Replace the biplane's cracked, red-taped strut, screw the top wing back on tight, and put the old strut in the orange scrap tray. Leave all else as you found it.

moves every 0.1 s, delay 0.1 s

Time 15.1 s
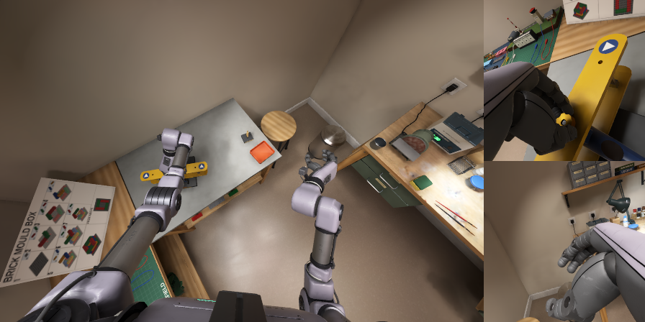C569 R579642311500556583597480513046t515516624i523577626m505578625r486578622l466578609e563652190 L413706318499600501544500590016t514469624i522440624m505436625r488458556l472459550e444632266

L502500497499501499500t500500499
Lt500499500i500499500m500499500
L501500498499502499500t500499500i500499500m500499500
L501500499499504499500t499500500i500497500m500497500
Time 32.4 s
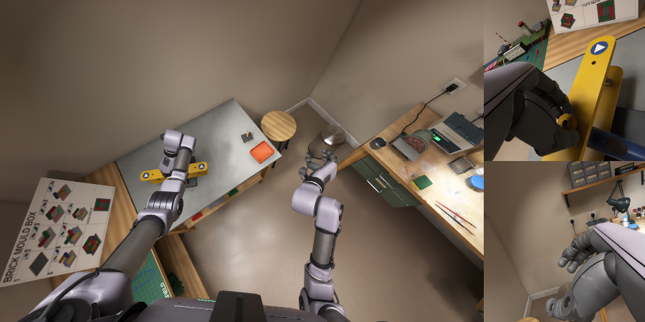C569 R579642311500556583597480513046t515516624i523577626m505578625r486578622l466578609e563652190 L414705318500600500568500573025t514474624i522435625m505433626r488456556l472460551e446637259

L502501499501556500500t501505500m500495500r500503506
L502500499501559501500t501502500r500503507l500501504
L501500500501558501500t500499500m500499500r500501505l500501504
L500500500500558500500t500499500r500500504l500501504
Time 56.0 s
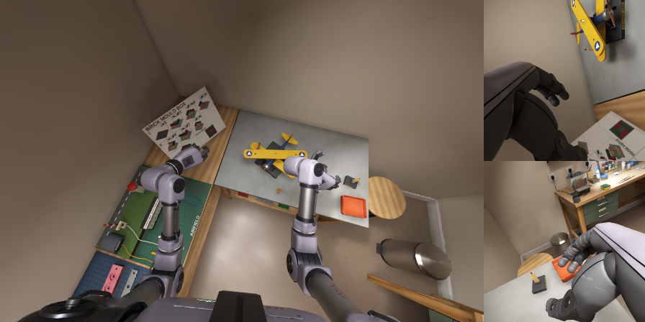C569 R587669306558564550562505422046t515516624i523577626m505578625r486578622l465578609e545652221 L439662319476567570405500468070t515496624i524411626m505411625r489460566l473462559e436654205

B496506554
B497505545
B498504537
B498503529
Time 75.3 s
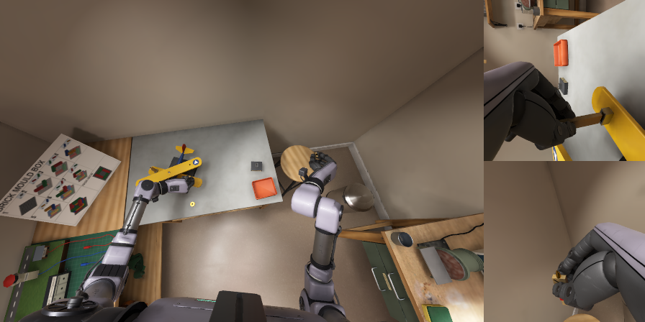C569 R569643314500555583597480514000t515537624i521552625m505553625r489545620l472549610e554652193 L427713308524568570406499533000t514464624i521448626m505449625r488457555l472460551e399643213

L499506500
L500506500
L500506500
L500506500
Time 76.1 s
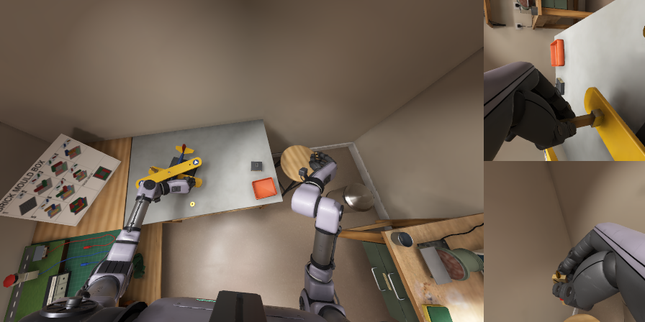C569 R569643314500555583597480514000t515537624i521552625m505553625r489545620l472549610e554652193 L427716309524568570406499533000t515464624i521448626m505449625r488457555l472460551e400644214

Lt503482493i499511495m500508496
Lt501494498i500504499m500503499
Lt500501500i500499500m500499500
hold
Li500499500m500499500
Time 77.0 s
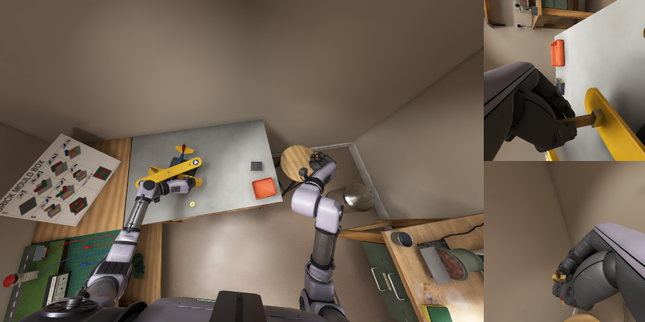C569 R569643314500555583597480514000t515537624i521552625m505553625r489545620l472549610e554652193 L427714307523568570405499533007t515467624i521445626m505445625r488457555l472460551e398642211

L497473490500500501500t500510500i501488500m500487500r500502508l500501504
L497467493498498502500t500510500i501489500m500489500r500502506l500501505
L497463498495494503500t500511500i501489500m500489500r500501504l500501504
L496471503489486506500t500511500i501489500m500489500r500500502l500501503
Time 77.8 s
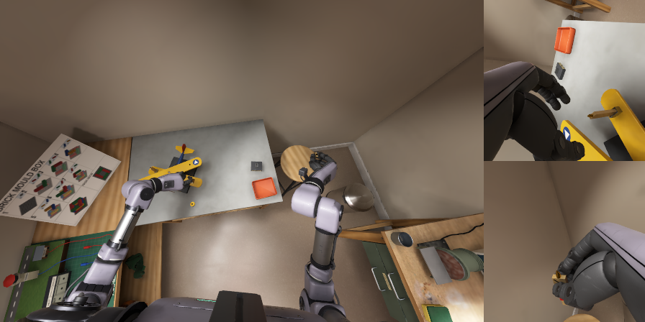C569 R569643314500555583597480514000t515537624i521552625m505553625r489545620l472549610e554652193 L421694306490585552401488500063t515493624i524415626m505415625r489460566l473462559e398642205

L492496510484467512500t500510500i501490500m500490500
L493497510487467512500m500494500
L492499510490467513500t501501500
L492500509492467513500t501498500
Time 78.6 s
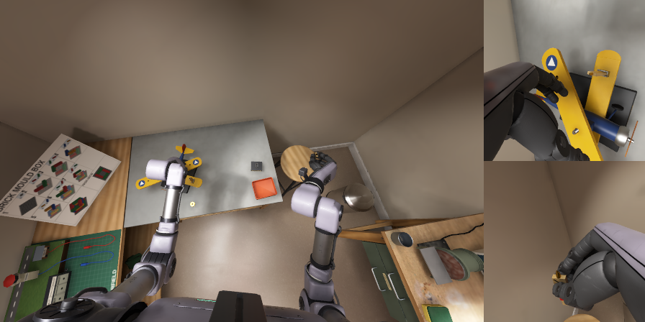C569 R569643314500555583597480514000t515537624i521552625m505553625r489545620l472549610e554652193 L411692312440579489452453426083t515503624i525404626m505404625r489460566l473462559e435652224

L490504509508468515500
L489504508512470515500
L489504508516472516500
L490506507520475516500
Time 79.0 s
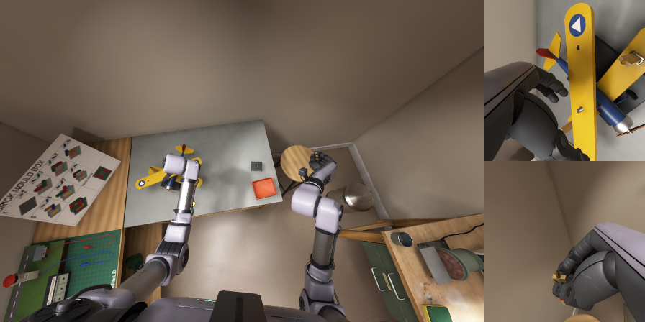C569 R569643314500555583597480514000t515537624i521552625m505553625r489545620l472549610e554652193 L405693314434569469501460408083t515503624i525404626m505404625r489460566l473462559e442651229

L490507507523477516500
L489510506523480516500
L490513506522483515500
L494519504516489510500
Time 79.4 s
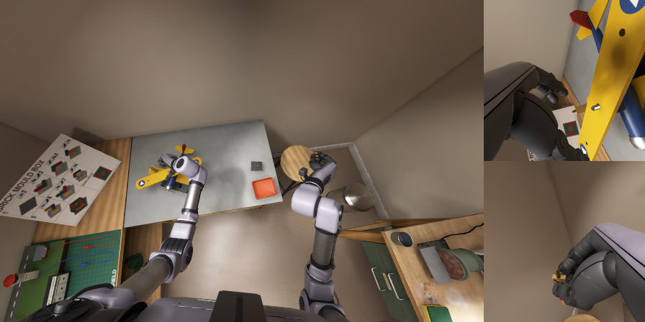C569 R569643314500555583597480514000t515537624i521552625m505553625r489545620l472549610e554652193 L400696317429563468538496408083t515503624i525404626m505404625r489460566l473462559e443651231

L497521502508495505500
L499514500
hold
L500500500
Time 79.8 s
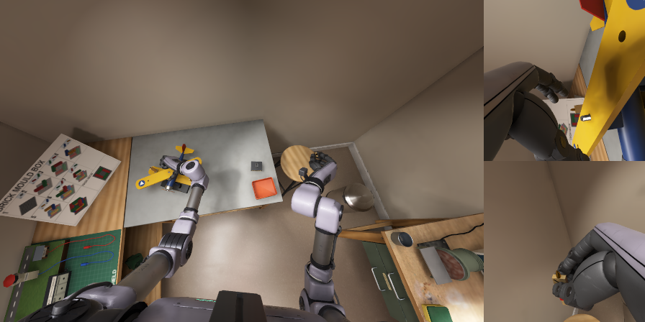C569 R569643314500555583597480514000t515537624i521552625m505553625r489545620l472549610e554652193 L399702318427561470545509411083t515503624i525404626m505404625r489460566l473462559e443650234

hold
L500501500t500499500i500501500m500502500
L500505500t500495500i500504500m500505500
L500510500500499500500t500492500i499508500m500509500
L500513500t500490500i499510500m500510500
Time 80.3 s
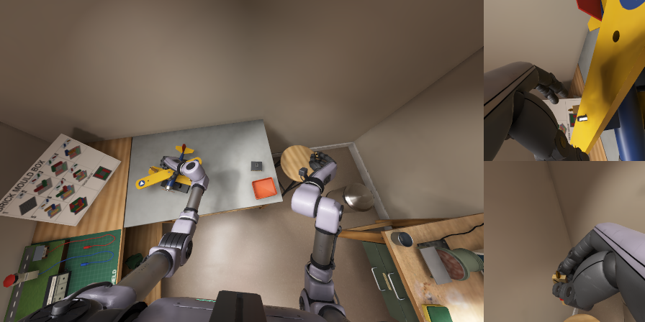C569 R569643314500555583597480514000t515537624i521552625m505553625r489545620l472549610e554652193 L399705318427561469545509411074t515498625i525408626m505409625r489460566l473462559e442650235

L500513501t500489500i499510500m500511500
L500512500t500489500i499510500m500511500
L500508500501499499500t500490500i499510500m500511500
L500504500t500490500i499510500m500505500
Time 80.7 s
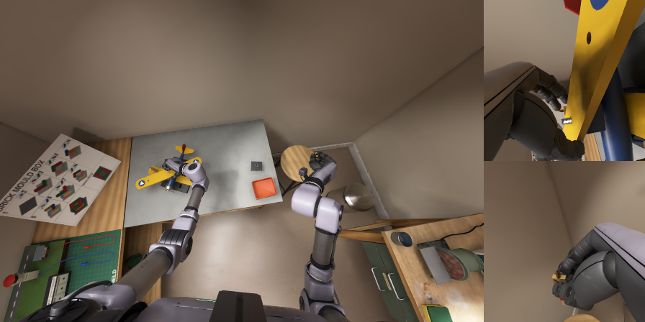C569 R569643314500555583597480514000t515537624i521552625m505553625r489545620l472549610e554652193 L399709318428562469546509412049t515486625i523421626m505423625r489460566l473462559e442650237

L500501500500500500500t500503500i500500499m500505500
Lt501497499i500502499m500501499
Lt502490499i500506499m500503499r500500498l500500498
Lt502483497i499509499m500505498r500500497
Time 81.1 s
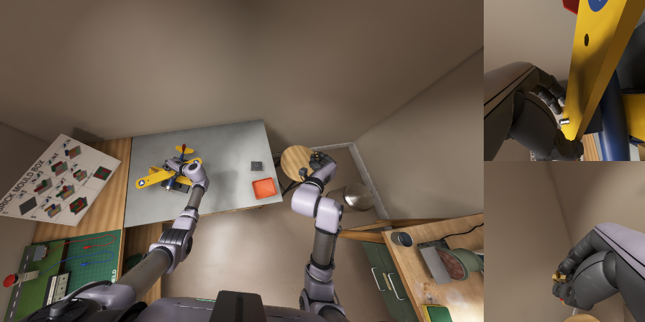C569 R569643314500555583597480514000t515537624i521552625m505553625r489545620l472549610e554652193 L399710318428562469546509412047t515486624i523421625m505427624r489460565l473462559e442650237

Lt502483498i499510499m500506499r500500497l500500497
Rt504519493i499483492 Lt502482498i499512499m500506499r500500497
Li499513499r500500497l500500498
L500497501i499513498r500500497l500500498
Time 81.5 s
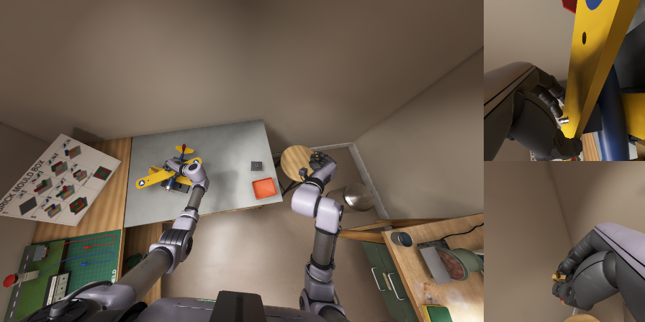C569 R569643314500555583597480514001t516537624i521552625m505553625r489545620l472549610e554652193 L399710318428562469546509412041t514484624i523421626m505434623r489460561l473462556e442650237

L500494501r500500497l500500498
L499491501
L500491501t502484497r500499498l500499498
L500493501
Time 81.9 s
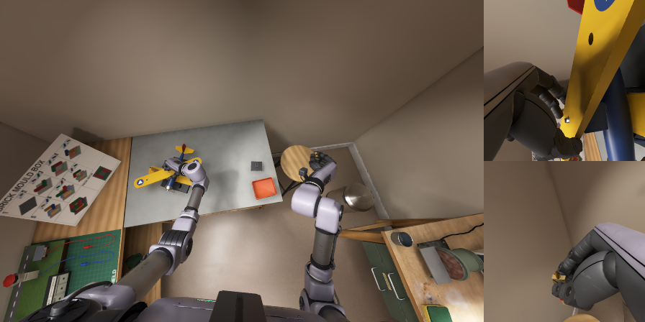C569 R569643314500555583597480514001t516536624i521552625m505552625r489545620l472549610e554652193 L399707318428562469546509412041t514484625i523421625m505435623r489460558l473462554e443650235

L500496501500501500500
L500498500500505500500r500499499l500499498
L500499499500510500500
L500499498500516500500
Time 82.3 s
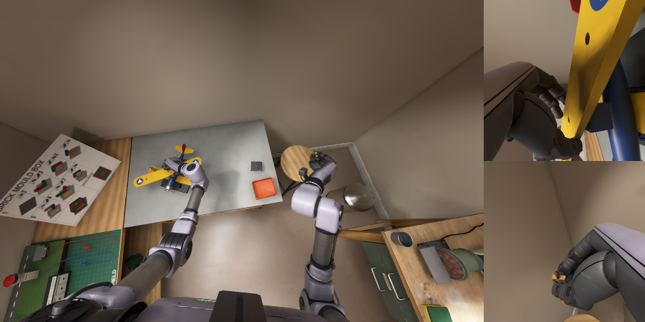C569 R569643314500555583597480514001t516536624i521552625m505552625r489545620l472549610e554652193 L400706318426562474539509408041t514484624i523421625m505435623r488458557l472460551e442651231

L500500498500520500500r500499499l500499500
L500500498500522500500
L500500498501522500500
Rt502520493m500493496 L499500497501522500500
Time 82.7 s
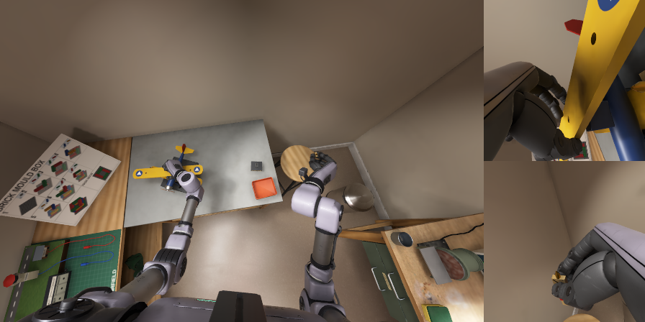C569 R569643314500555583597480514001t516536624i521552625m505552625r489545620l472549610e554652193 L400706318421562498509509401041t514484624i523421625m505435623r488457556l472460551e437653218

L499500497500521500500
L499500498500518500500
L500500499500513500500
L500500499500507500500
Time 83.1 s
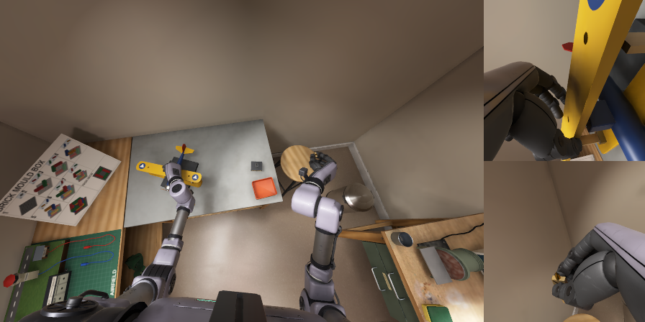C569 R569643314500555583597480514001t515536624i521551625m505552625r489545620l472549610e554652193 L399706317423561519483509402041t514484624i523421625m505435623r488457556l472460551e430652209

L500500500
hold
hold
hold
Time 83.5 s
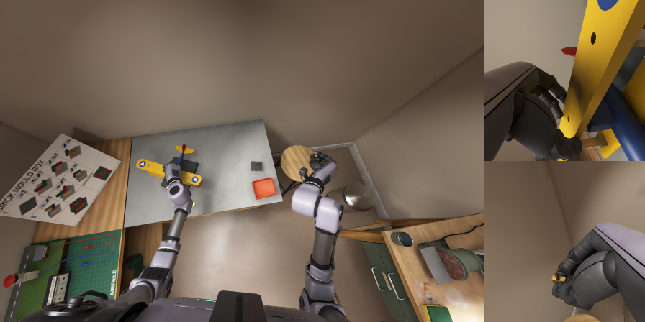C569 R569643314500555583597480514001t515536624i521551625m505552625r489545620l472549610e554652193 L399706317424562521481509402041t514484624i523421625m505435623r488457556l472460551e429652208

Rt503521492 L500502501
L500504500
L500504500
L500505500
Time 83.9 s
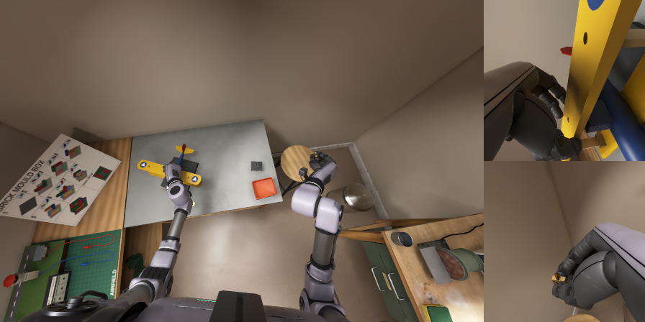C569 R569643314500555583597480514001t515536624i521551625m505552625r489545620l472549610e554652193 L399707317424562521481509402041t514484624i523421625m505435623r488457556l472460551e429652208

L500506501t504484497i499514498
L500506501
L500506500
hold
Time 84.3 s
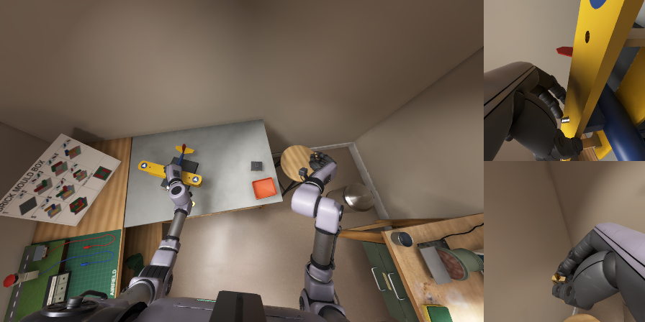C569 R569643314500555583597480514001t515536624i521551625m505552625r489545620l472549610e554652193 L399710317424561520481509402041t515484624i523421625m505435623r488457556l472460551e429652209

hold
Lt501488499i499510499
Lt500496500i500504500
Lt500501500i500499500
Lm500499500
Lt501500500i500499500m500498500
L500499501t501501500i500499500m500498500
L500489500500501500500t501503500i500497500m500496500
L501478499t500506500i501494500m500490501r500501503l500501502
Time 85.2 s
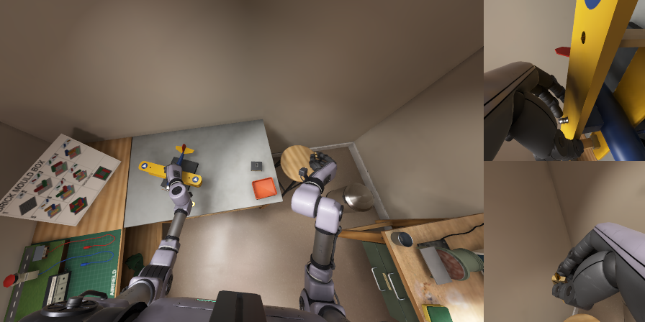C569 R569643314500555583597480514001t515536624i521551625m505552625r489545620l472549610e554652193 L399709318424562521481509402046t515487624i524419626m505433623r488457556l472460551e429652209

L504471493497500497500t500508500i501491500m500483502r500502506l500501504
L509469485493499493500t500507500m500483502r500503507l500501504
L518477472488502486500t500503500r500501506l500501504
L524488462483507481500i500500499r500500504l500501504
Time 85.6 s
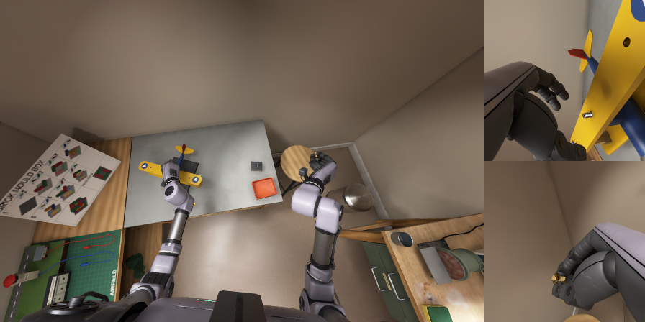C569 R569643314500555583597480514001t515536624i521551625m505552625r489545620l472549610e554652193 L402697313429569517481504402067t515495624i524410626m505415625r489460563l473461555e433652201

L526494458481514478500i500502500l500501503
L524495462483519478500m500499500l500501502
L521495466484523478500r500500501
L519496469486526479500
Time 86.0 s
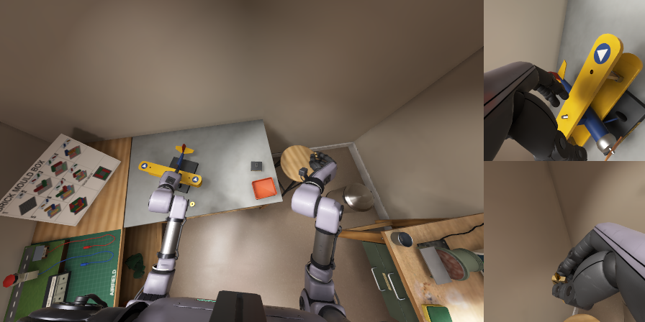C569 R569643314500555583597480514001t515536624i521551625m505552625r489545620l472549610e554652193 L414695296457590509458489410068t515495624i524411625m505412625r489460565l473462559e422648190

Rt504522492m500494497 L516496472488527480500
L515500473489527480500
L512516477491525482500
L509534481493521484500
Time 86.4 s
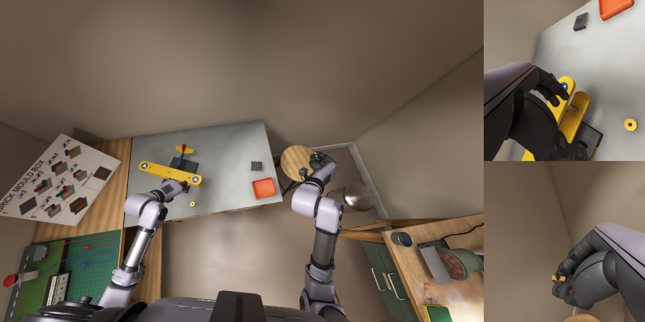C569 R569643314499555583597480514001t515536624i521551625m505553625r489545620l472549610e554652193 L423695284487599505423493436068t515495624i524411626m505412625r489460566l473462559e397637189

L505549488495513489500
L500556496498505495500
L500559499
L499553500
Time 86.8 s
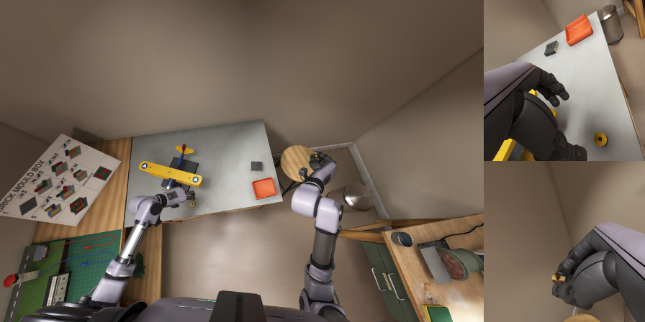C569 R569643314500555583597480514001t515536624i521551625m505553625r489545620l472549610e554652193 L425716279501600500413501451068t515495624i524411626m505412625r489460566l473462559e403642194

L499539500
L500528500
L500513500
hold
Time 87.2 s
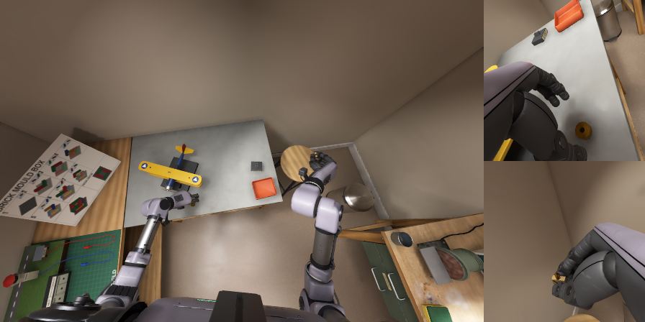C569 R569643314500555583597480514001t515536624i521551625m505553625r489545620l472549610e554652193 L425732279501600500413501450068t515495624i524411626m505412625r489460566l473462559e409646199

L499500499
hold
hold
hold
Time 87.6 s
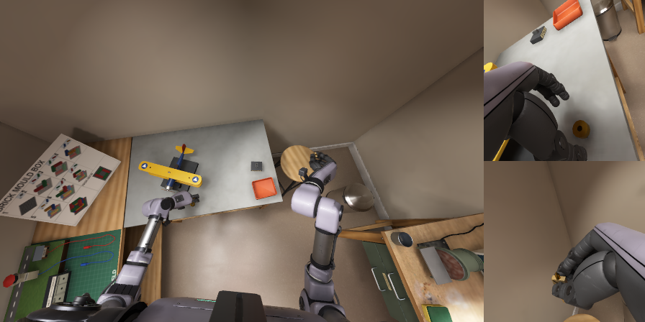C569 R569643314500555583597480514001t515536624i521551625m505553625r489545620l472549610e554652193 L425732279500600500413501450068t515495624i524411626m505412625r489460566l473462559e409646199

L500505500t500496500i500503500m500503500
L500510500t500493500i499506500m500507500
L500514501t500490500i499509500m500510500
L500515501t500489500i499510500m500511500
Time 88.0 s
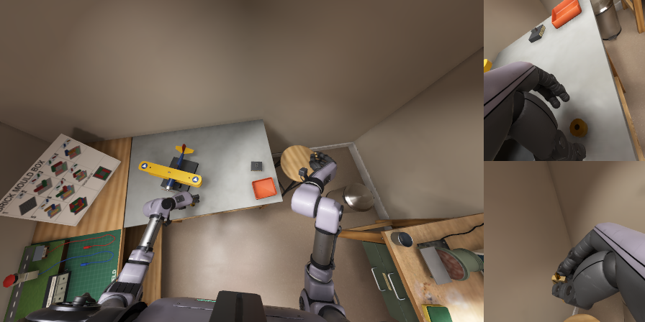C569 R569643314500555583597480514001t515536624i521551625m505553625r489545620l472549610e554652193 L425736279500600500413501450055t515488624i524417626m505418625r489460566l473462559e410647201

L500514500t500489500i499511500m500511500
L500513499t500490500i499511500m500511500
L500509500t500491500i499511500m500511500
L500506501t500491500i499511500m500511500
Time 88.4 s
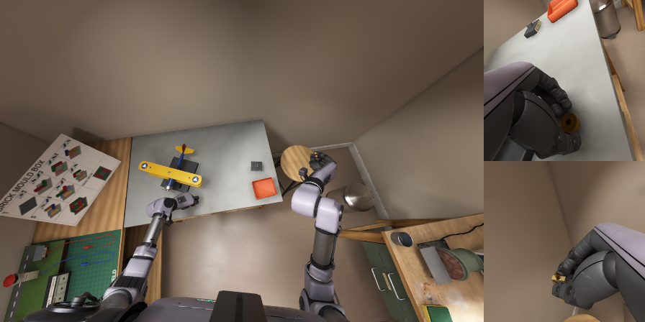C569 R569643314500555583597480514001t515536624i521551625m505553625r489545620l472549610e554652193 L425741279500600500413501450028t515476624i522431626m505433625r489460566l473462559e412648204

L500503500t500491500i499506500m500505500
Lt500499500i500505500m500504500
Lt501494498i500504498m500503498r500500499
Lt501487496i499508497m500507497r500500497l500500498
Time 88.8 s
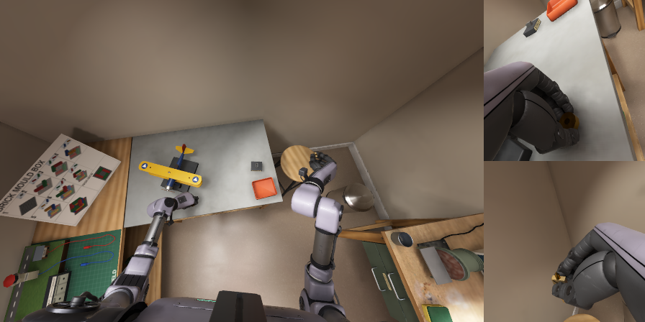C569 R569643314500555583597480514001t515536624i521551625m505553625r489545620l472549610e554652193 L425742279500600500413501450020t515473625i522437626m505438626r489460566l473462559e413648204

Lt502480493i499510496m500508496
Lr500500497l500500497
Lt502480494i499511497m500509497r500500497
Lt502481494l500500498
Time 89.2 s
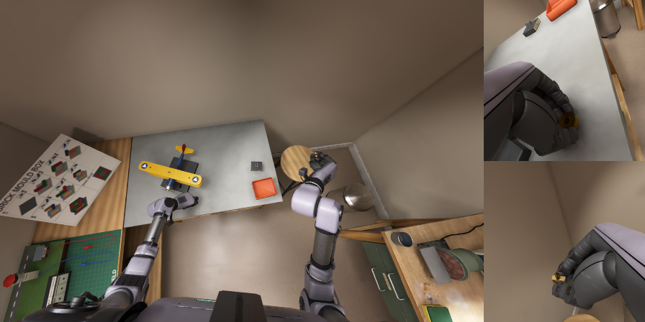C569 R569643314500555583597480514001t515536624i521551625m505553625r489545620l472549610e554652193 L425742279500600500413500450018t515471624i522437625m505439625r489460562l473462556e413648204

Lm500509496r500500497l500500498
L500498500
L500488500i499512496r500499497l500499498
L500475500
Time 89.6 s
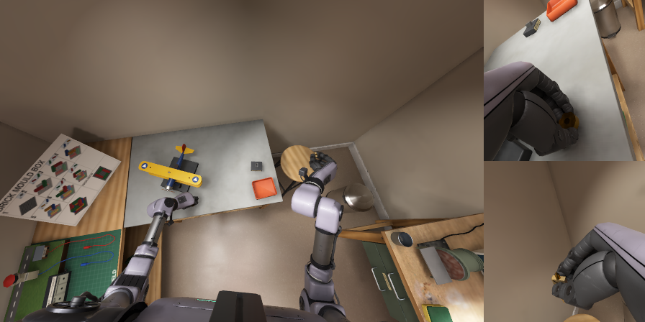C569 R569643314500555583597480514001t515536624i521551625m505553625r489545620l472549610e554652193 L425740279500600500413500450018t515471624i522437626m505439625r488459559l473462554e412648203

L499460500
L500448500t503481494r500499498l500499498
L500442500
L499440501499499500500
